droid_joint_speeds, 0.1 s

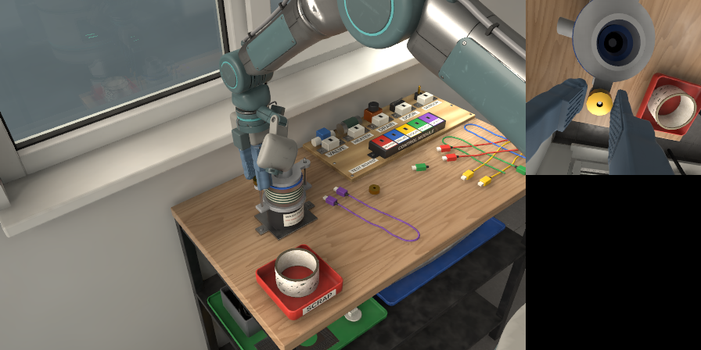R joints -3 59 69 1 57 -86, 700 37 149, -9 1 -100, -100 3 9, 30. Torso joints 258. Camera 25 460 783, 67 -42 -61, -58 -81 -8

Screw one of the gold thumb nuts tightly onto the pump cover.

[-0.02, 0.00, 0.00, -0.21, -0.04, -2.02, 0.66, 0.000]
